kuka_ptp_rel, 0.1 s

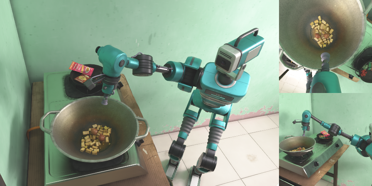R joints 148 41 -65 32 -120 113 -10, 574 -411 1050, 19 -9 -98, -10 -99 7, 40. Torso joints 269. Camera 1133 -103 1633, -74 -23 -63, -38 92 11

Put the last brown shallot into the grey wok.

PTP_REL {A1 1.16, A2 -0.22, A3 -0.48, A4 -0.14, A5 0.14, A6 0.87, A7 0.01}
